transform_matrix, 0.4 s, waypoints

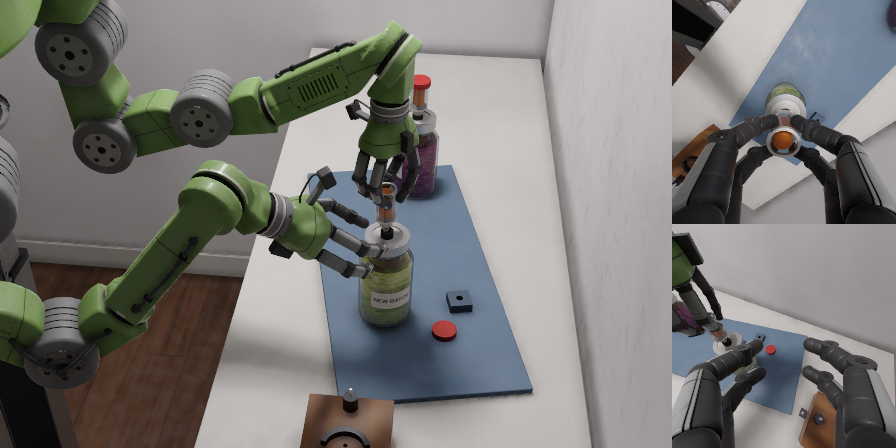R 530 3 320, 71 42 -57, 50 -87 -1, 44, tips 18 -30 146, 18 30 146, -18 29 147, -18 -30 147. L 549 195 272, 0 0 -100, 67 74 0, 12, tips 18 14 146, 18 -14 146, -18 -14 146, -18 14 146. Base. Camera 615 -1009 1143, -10 78 -61, 99 12 0
right matrix: 0.493 0.501 0.712 0.530 0.280 -0.866 0.415 0.003 0.824 -0.005 -0.567 0.320; gripper: 0.044; thumb: 0.018 -0.030 0.146; index: 0.018 0.030 0.146; middle: -0.018 0.029 0.147; ring: -0.018 -0.030 0.147
left matrix: -0.740 0.673 0.001 0.549 0.673 0.740 0.002 0.195 0.001 0.002 -1.000 0.272; gripper: 0.012; thumb: 0.018 0.014 0.146; index: 0.018 -0.014 0.146; middle: -0.018 -0.014 0.146; ring: -0.018 0.014 0.146
base: 0.000 0.000 0.000

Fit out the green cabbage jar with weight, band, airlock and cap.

right matrix: 0.493 0.501 0.711 0.530 0.280 -0.866 0.415 0.003 0.824 -0.005 -0.567 0.320; index: 0.018 0.030 0.147; middle: -0.018 0.030 0.147
left matrix: -0.740 0.673 -0.004 0.552 0.673 0.740 0.001 0.196 0.003 -0.002 -1.000 0.268; gripper: 0.000; thumb: 0.017 0.004 0.142; index: 0.019 -0.001 0.140; middle: -0.017 0.001 0.139; ring: -0.017 0.000 0.140
